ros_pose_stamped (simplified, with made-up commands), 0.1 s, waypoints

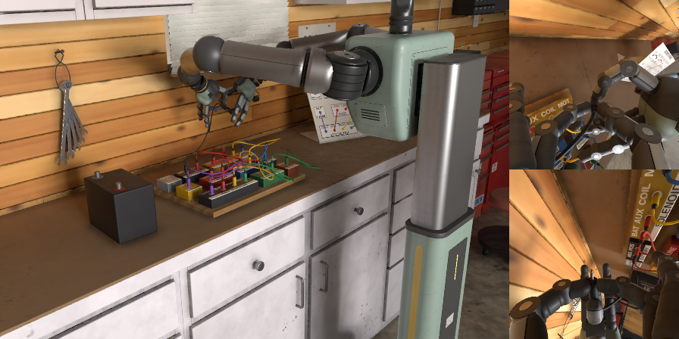R 730 69 236, 39 65 -66, -89 10 -44, 5, tips 0 -13 128, 23 77 145, 0 10 129, -23 86 142. L 723 89 257, 22 -76 -61, -38 -64 67, 5, tips 0 12 144, 23 -90 139, 0 -11 146, -23 -89 139. Base. Camera -688 1305 658, 67 -66 -33, -71 -71 -2
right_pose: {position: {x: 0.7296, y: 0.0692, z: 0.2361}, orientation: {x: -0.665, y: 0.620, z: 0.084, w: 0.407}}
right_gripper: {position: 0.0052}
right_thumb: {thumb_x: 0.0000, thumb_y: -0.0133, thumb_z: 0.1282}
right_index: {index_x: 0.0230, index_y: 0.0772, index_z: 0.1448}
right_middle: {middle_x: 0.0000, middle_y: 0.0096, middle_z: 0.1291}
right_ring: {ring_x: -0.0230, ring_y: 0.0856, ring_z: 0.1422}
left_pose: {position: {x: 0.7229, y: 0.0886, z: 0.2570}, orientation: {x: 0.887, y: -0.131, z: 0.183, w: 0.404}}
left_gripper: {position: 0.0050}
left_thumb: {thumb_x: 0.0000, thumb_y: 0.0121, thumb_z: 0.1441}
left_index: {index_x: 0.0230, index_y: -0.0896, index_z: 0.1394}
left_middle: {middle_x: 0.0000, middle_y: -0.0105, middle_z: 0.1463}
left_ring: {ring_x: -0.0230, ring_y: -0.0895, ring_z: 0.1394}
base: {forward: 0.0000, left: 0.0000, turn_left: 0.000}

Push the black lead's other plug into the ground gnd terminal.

right_pose: {position: {x: 0.7294, y: 0.0696, z: 0.2362}, orientation: {x: -0.665, y: 0.622, z: 0.080, w: 0.406}}
right_gripper: {position: 0.0000}
right_thumb: {thumb_x: 0.0000, thumb_y: -0.0083, thumb_z: 0.1262}
right_index: {index_x: 0.0230, index_y: 0.0773, index_z: 0.1447}
right_middle: {middle_x: 0.0000, middle_y: -0.0014, middle_z: 0.1221}
right_ring: {ring_x: -0.0230, ring_y: 0.0885, ring_z: 0.1400}
left_pose: {position: {x: 0.7228, y: 0.0887, z: 0.2572}, orientation: {x: 0.887, y: -0.131, z: 0.183, w: 0.404}}
left_gripper: {position: 0.0000}
left_thumb: {thumb_x: 0.0000, thumb_y: -0.0103, thumb_z: 0.1322}
left_index: {index_x: 0.0230, index_y: -0.0856, index_z: 0.1414}
left_middle: {middle_x: 0.0000, middle_y: 0.0255, middle_z: 0.1233}
left_ring: {ring_x: -0.0230, ring_y: -0.0848, ring_z: 0.1425}
base: {forward: 0.0003, left: -0.0003, turn_left: 0.000}
